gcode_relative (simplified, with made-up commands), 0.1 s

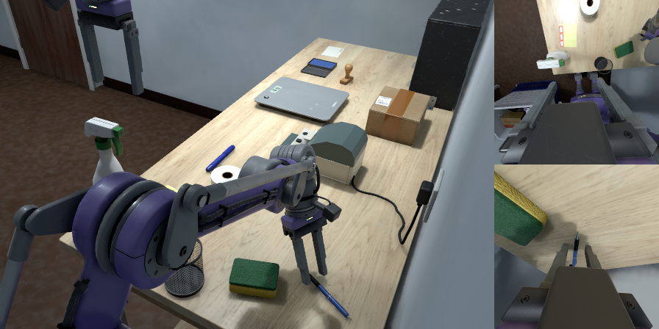R 485 -282 24, -20 -37 -91, 89 -46 -1, 33. L 403 93 388, 0 0 -100, 0 -100 0, 80. Camera -60 -419 692, 71 39 -59, 49 -87 2

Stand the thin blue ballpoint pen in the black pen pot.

T1 G91 G1 X-0.7 Y-0.3 Z-3.0
